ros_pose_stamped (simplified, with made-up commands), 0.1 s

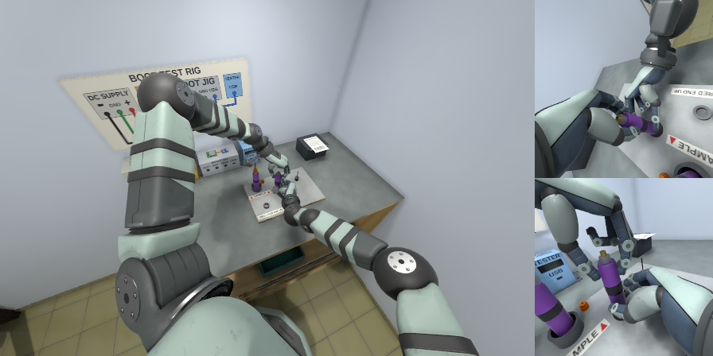R 514 317 43, 10 86 -50, 99 -12 0, 17, tips 13 24 104, 21 54 105, 5 55 105, -8 36 47. L 514 320 101, 0 0 -100, -52 85 0, 20, tips 14 -23 104, 20 -55 105, 5 -56 105, -9 -34 53. Base. Head 39 47. Camera 118 53 612, 52 42 -74, 63 -78 0
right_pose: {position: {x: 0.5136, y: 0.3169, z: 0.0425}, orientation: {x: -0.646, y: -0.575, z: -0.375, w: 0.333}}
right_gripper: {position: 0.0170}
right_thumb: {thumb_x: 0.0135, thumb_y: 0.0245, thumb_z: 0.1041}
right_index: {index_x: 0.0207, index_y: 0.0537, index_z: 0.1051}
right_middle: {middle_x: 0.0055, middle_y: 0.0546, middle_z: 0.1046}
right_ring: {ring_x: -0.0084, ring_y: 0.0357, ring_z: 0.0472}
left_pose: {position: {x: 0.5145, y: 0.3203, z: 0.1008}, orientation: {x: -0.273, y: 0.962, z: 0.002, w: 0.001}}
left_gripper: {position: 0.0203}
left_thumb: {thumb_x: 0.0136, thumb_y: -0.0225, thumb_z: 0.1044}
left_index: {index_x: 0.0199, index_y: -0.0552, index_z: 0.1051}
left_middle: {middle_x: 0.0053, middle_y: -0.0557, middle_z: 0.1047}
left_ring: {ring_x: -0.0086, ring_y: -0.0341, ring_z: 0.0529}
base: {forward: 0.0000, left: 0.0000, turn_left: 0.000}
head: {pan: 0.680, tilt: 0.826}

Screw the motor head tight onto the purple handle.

right_pose: {position: {x: 0.5121, y: 0.3165, z: 0.0409}, orientation: {x: -0.646, y: -0.576, z: -0.374, w: 0.332}}
right_gripper: {position: 0.0022}
right_thumb: {thumb_x: 0.0150, thumb_y: 0.0524, thumb_z: 0.0921}
right_index: {index_x: 0.0180, index_y: 0.0388, index_z: 0.1000}
right_middle: {middle_x: 0.0043, middle_y: 0.0417, middle_z: 0.0985}
right_ring: {ring_x: -0.0084, ring_y: 0.0358, ring_z: 0.0472}
left_pose: {position: {x: 0.5130, y: 0.3193, z: 0.1019}, orientation: {x: -0.482, y: 0.876, z: 0.002, w: 0.000}}
left_gripper: {position: 0.0218}
left_thumb: {thumb_x: 0.0135, thumb_y: -0.0221, thumb_z: 0.1044}
left_index: {index_x: 0.0199, index_y: -0.0562, index_z: 0.1051}
left_middle: {middle_x: 0.0054, middle_y: -0.0577, middle_z: 0.1047}
left_ring: {ring_x: -0.0086, ring_y: -0.0342, ring_z: 0.0533}
base: {forward: -0.0001, left: -0.0001, turn_left: 0.000}
head: {pan: 0.678, tilt: 0.827}
